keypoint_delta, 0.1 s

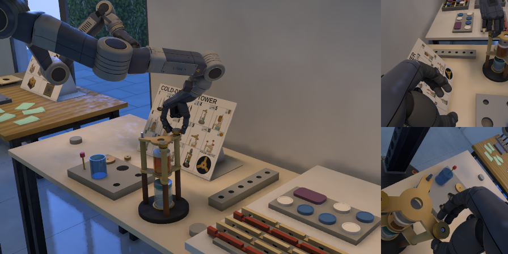R -55 506 1351, 0 100 1, -90 0 43, 31, tips 15 24 124, 24 69 125, 7 70 125, -10 40 66, -21 39 59. L -247 376 1696, -11 91 -41, -96 0 27, 32, tips 15 -24 124, 24 -70 125, 6 -70 125, -10 -40 66, -21 -39 60. Base. Camera 772, -1 35 94, 100 2 0

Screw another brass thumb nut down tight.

R500499500491501505508501497t500505500i500496500m499495500r500500500l500500500 L500500500496500502505500500i500499500m500501500r500500499l500500500 B500500500
